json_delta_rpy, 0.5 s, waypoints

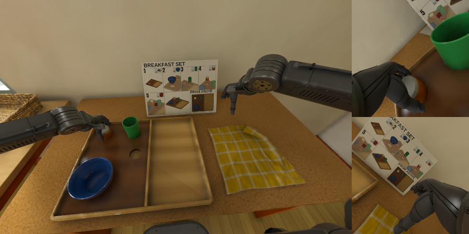R 508 -255 175, 0 0 -100, 100 0 0, 81, tips 13 -10 103, 18 89 104, 3 90 105, -11 90 102, -24 88 86. L 523 272 48, 0 0 -100, -100 1 0, 69, tips 12 3 104, 18 -79 106, 3 -78 105, -11 -77 102, -23 -79 90. Base. Camera 134 -8 504, 70 -7 -71, -10 -99 0

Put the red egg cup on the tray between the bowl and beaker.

{"right": {"position": {"x": 0.0, "y": 0.1, "z": 0.0}}, "left": {"position": {"x": 10.1, "y": 21.4, "z": 42.5}, "grip": 0.89, "thumb": {"thumb_x": 1.0, "thumb_y": 0.0, "thumb_z": 0.0}, "index": {"index_x": -0.1, "index_y": -1.6, "index_z": -0.2}, "middle": {"middle_x": 0.0, "middle_y": -3.0, "middle_z": 0.0}, "ring": {"ring_x": 0.0, "ring_y": -4.0, "ring_z": 0.0}, "little": {"little_x": 0.0, "little_y": -3.0, "little_z": -1.0}}, "base": {"forward": 0.1, "left": -0.1, "turn_left": 0.0}}
